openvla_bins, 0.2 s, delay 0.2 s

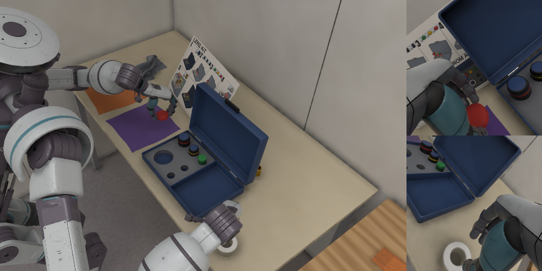R 73 308 1274, -3 70 72, 42 -64 64, 40, tips 21 28 153, 30 88 154, 6 88 155. L -172 -95 1668, 0 69 73, -90 32 -30, 47, tips 21 -22 153, 30 -88 154, 6 -90 154. Base. Camera 1263, 2 -70 -72

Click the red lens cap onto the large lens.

128 128 128 128 128 128 85 128 128 128 128 128 128 128 128 128 149 149 118 127 132 132 68 128 128 128 128 128 128 128 128 128 128 128 128
